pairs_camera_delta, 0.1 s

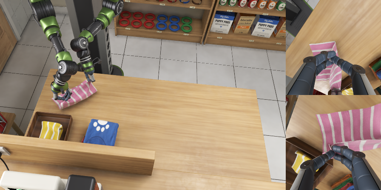R -447 19 1478, -4 56 83, 83 -44 34, 0, tips 0 -5 142, 12 7 144, -12 7 144. L -304 -89 1530, -2 59 81, 52 70 -50, 0, tips 0 2 141, 12 -3 144, -12 -5 144. Base. Camera 1356, 4 -56 -83

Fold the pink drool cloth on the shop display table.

R: position x=-6 y=-5 z=+6 rotation rx=+0.1 ry=+0.0 rz=+0.0 thumb thumb_x=+0 thumb_y=+12 thumb_z=-6 index index_x=+0 index_y=-11 index_z=-5 middle middle_x=+0 middle_y=-11 middle_z=-5 | L: position x=-8 y=-5 z=+7 rotation rx=-2.1 ry=+0.6 rz=-1.1 thumb thumb_x=+0 thumb_y=-10 thumb_z=-5 index index_x=+0 index_y=+9 index_z=-4 middle middle_x=+0 middle_y=+11 middle_z=-5 | base forward=+0 left=+0 turn_left=+0.0
